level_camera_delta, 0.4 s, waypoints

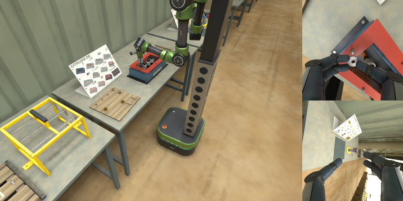R 447 601 2020, 11 34 93, 4 -94 34, 50, tips 0 -34 145, 12 33 147, -12 33 146. L -90 848 1375, 0 100 0, -13 0 99, 12, tips 0 15 128, 12 -14 131, -12 -14 131. Base. Camera 1846, 1 68 73, 100 -1 0

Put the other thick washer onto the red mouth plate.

R500500500500500500501t500500500i500500500m500500500 L498503498500500501488t500496498i500503499m500503499 B500500500
